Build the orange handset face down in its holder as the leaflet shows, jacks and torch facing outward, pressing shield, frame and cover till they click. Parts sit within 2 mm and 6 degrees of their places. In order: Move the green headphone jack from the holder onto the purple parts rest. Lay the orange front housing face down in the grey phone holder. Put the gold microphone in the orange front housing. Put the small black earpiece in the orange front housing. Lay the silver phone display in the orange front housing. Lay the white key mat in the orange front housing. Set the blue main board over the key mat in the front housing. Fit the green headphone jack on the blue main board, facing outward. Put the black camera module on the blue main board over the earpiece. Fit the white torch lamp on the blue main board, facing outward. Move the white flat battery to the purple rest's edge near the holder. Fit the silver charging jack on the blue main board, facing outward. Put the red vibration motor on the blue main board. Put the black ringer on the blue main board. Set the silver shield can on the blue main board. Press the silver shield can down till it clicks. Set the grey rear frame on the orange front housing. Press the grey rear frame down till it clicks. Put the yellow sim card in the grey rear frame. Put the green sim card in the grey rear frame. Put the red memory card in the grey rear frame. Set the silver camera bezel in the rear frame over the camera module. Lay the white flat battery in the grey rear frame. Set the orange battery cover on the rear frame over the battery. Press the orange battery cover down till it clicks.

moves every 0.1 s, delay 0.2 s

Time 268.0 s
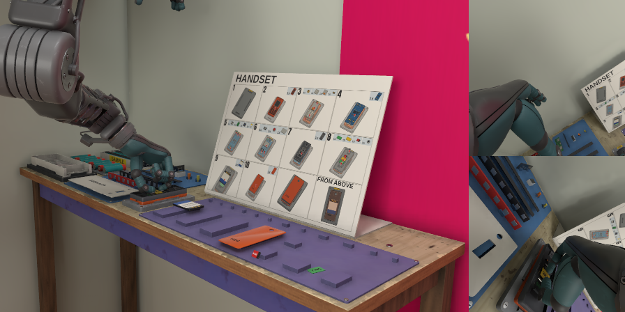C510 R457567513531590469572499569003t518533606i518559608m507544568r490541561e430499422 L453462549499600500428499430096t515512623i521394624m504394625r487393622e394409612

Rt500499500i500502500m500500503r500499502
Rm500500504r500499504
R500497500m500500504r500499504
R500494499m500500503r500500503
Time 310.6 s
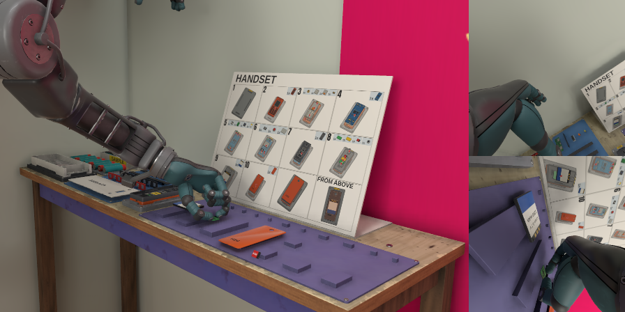C510 R491568476549569446577495564002t517534607i518558608m506544567r490541560e426491409 L453462549499600500428499430096t515512623i521394624m504394625r487393622e394409612

R486494508499499500500
R484495510499499500500
R483496512499499500500
R482496514499499500500
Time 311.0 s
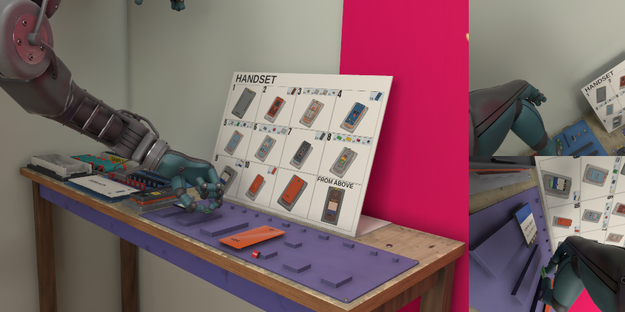C510 R487565478549568446577495564002t517534607i518558608m506544567r490541560e424491409 L453462549499600500428499430096t515512623i521394624m504394625r487393622e394409612

R482497515498498501500
R482498515
R483499515499499500500e496505510
R483499515499499500500
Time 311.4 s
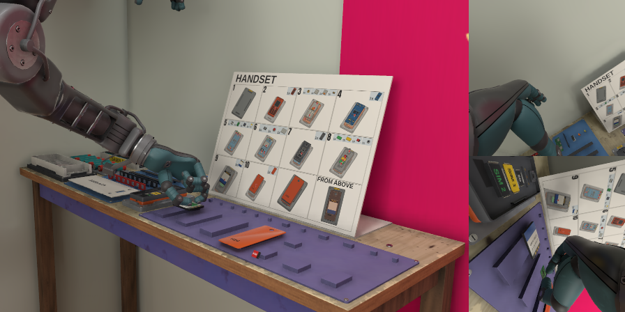C510 R480564483550568446576497565002t517534607i518558608m506544567r490541560e420492412 L453462549499600500428499430096t515512623i521394624m504394625r487393622e394409612

R484499516498499501500
R483499517498499501500e500506511
R484500517e509507510
R485500516499499500500e513508509
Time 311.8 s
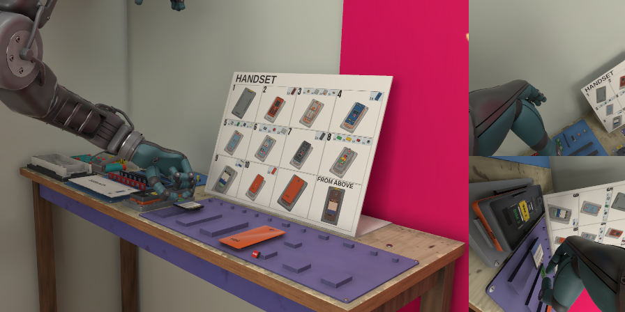C510 R473563490550567445575499567002t517534607i518558608m506544567r490541560e417494417 L453462549499600500428499430096t515512623i521394624m504394625r487393622e394409612

R485500516499499501500e511508511
R484500517498499501500e506508512
R485500517e505507514
R485500517499499500500e507507514
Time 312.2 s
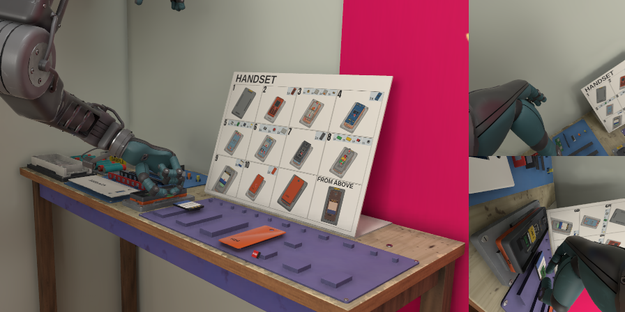C510 R466563496551566445574500568002t517534607i518558608m506544567r490541560e421497421 L453462549499600500428499430096t515512623i521394624m504394625r487393622e394409612

R486501516499499501500e503506514
R487501515499499501500
R488501513499499501500
R491502510
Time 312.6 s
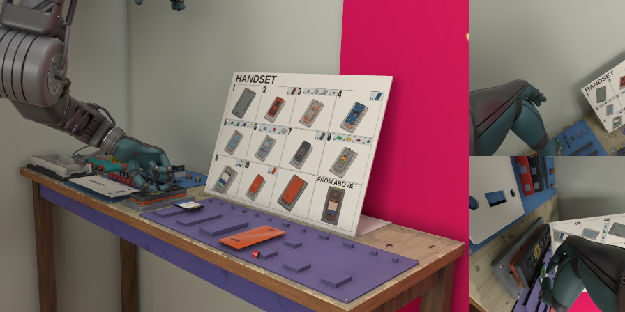C510 R460563503551565444573502569002t517534607i518558608m506544567r490541560e423500427 L453462549499600500429499430096t515512623i521394624m504394625r487393622e394409612

R494502506
R496501504
hold
hold
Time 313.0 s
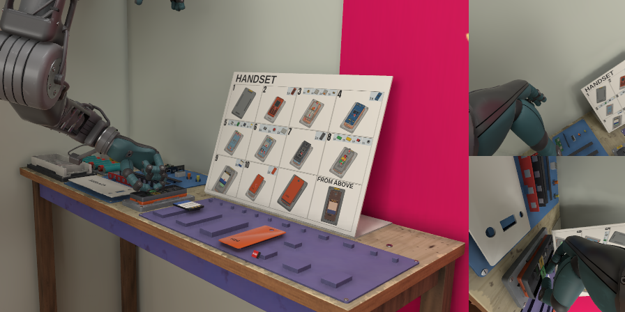C510 R456564508551565444572503569002t517534607i518558608m506544567r490541560e421501431 L453462549499600500428499430096t515512623i521394624m504394625r487393622e394409612

hold
R500503500498499500500
R500506500497499500500
R500506501
R501503500499500500500
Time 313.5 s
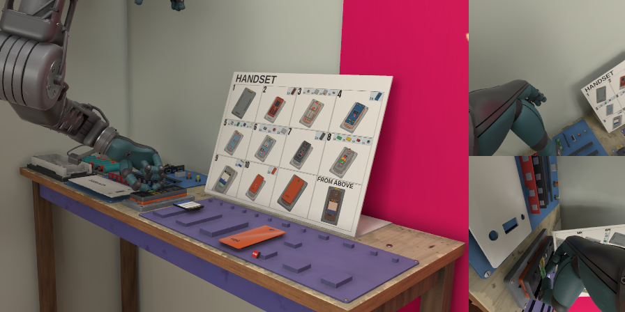C510 R455564508551564443572504570002t517534607i518558608m506544567r490541560e421501432 L453462549499600500428499430096t515512623i521394624m504394625r487393622e394409612

R501501500
hold
hold
hold
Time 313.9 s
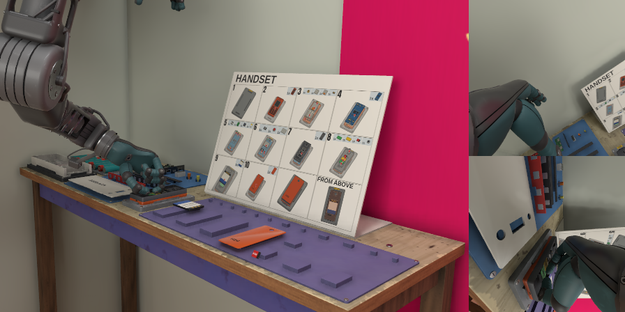C510 R455566508552563442571506570002t517534606i518558608m506544567r490541560e421501433 L453462549499600500428499430096t515512623i521394624m504394625r487393622e394409612

R499500500
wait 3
Rt500501499i500499500
Rt500499500i500499500
Rt500498500i500502500
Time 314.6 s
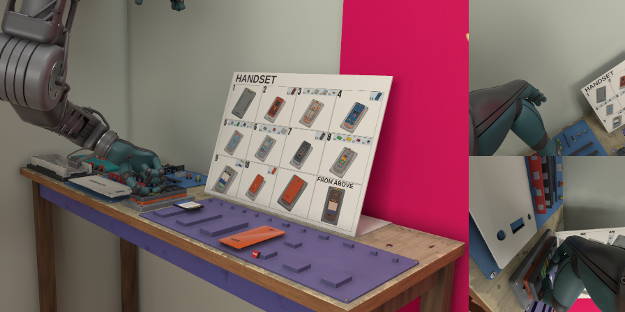C510 R455566508552563442571506570002t517534606i518558608m506544567r490541560e421501433 L453462549499600500428499430096t515512623i521394624m504394625r487393622e394409612

Rt500497500i500503499
Ri500503500
hold
R500499500
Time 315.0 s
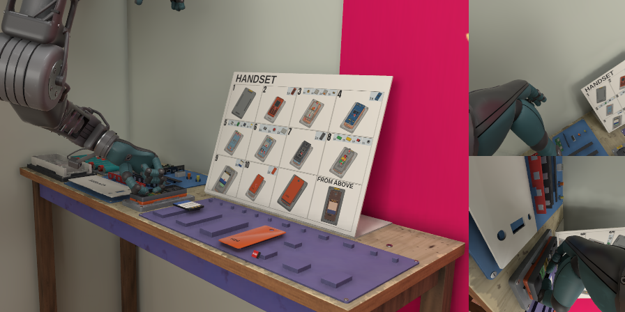C510 R455566508552563442571506570005t517532606i518560608m506544567r490541560e421501433 L453462549499600500428499430096t515512623i521394624m504394625r487393622e394409612

R500497500
R500492500t500501500i499501500m500500502r500500502
R500487500m500499504r500499504
R500487500i500501500m500499505r500499504
Rt501500500m500500502r500499503
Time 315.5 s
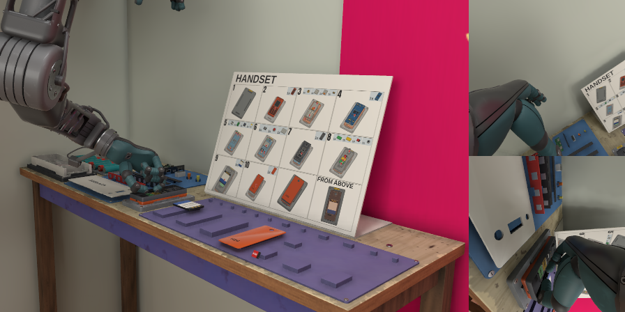C510 R455564508552563442571506570006t517531606i518561608m506544568r490541560e421501433 L453462549499600500428499430096t515512623i521394624m504394625r487393622e394409612

R500498500500501500500m500500502r500500502
Rm500500502
Rm500500502r500500501
R505497493504503499500
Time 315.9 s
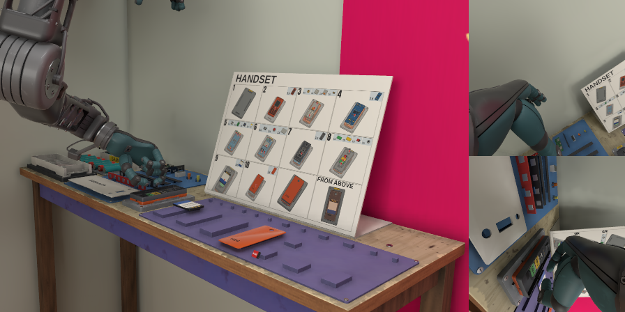C510 R455561508551563442572506570006t518532606i518562608m506543572r490540565e420501432 L453462549499600500428499430096t515512623i521394624m504394625r487393622e394409612

R514491481511508497500
R523489467517513496500
R528491460521516495500
R530495457522519496500
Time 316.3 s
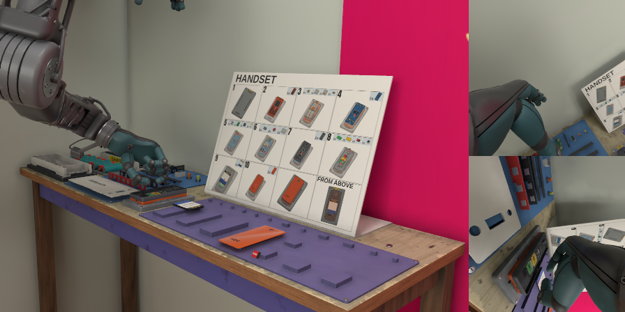C510 R457559505549567444575500566006t518532606i518562608m506543574r490540566e421500428 L453462549499600500428499430096t515512623i521394624m504394625r487393622e394409612

R530498456522521496500e508483466
R531499456521522497500
R531500457520522497500
R530502457520523498500
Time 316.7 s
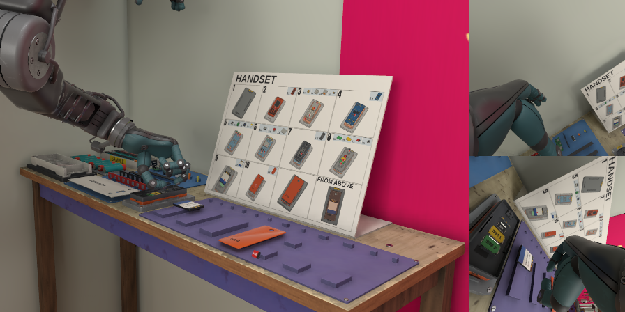C510 R469557488540580455589479540006t518532606i518562608m506543574r490540566e424493413 L453462549499600500428499430096t515512623i521394624m504394625r487393622e394409612

R530503456519524500500
R531503455518525501500
R531504456517525501500e497486486
R530506457516526502500e498489490
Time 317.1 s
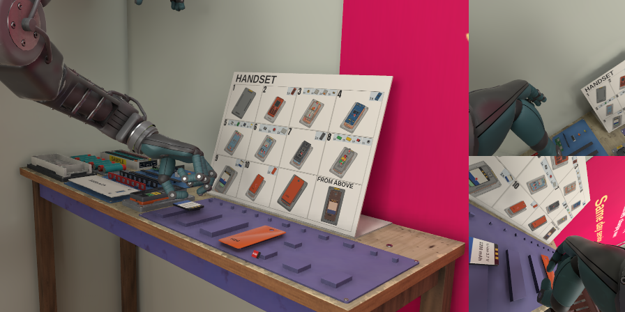C510 R482559471528591469596471502006t518532606i518562608m506543574r490540566e424486402 L453462549499600500428499430096t515512623i521394624m504394625r487393622e394409612

R531507456515526504500
R531508456515527505500
R530511456514527506500e499500500
R527513460512524506500e504504502
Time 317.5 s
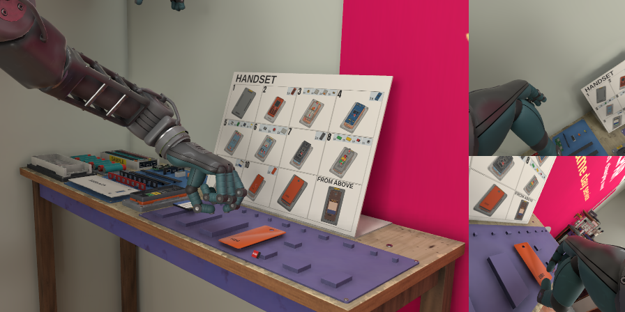C510 R494561453515598484590480461006t518532606i518562608m506543574r490540566e423481398 L453462549499600500428499430096t515512623i521394624m504394625r487393622e394409612

R522514468509519505500e506506504
R514512480505513504500
R506506492
hold
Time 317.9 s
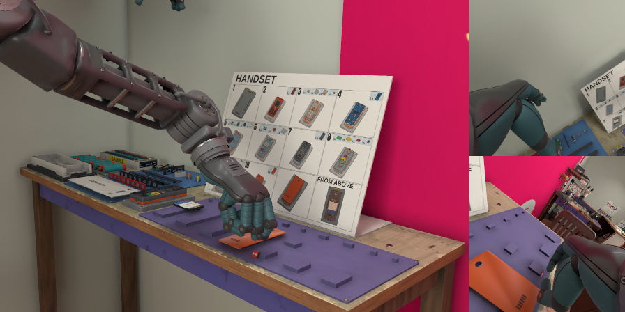C510 R505567438504600499572497431006t518532606i518562608m506543574r490540566e424482398 L453462548499600500428499430096t515512623i521394624m504394625r487393622e394409612

hold
hold
R502504501
R504508502499500499500
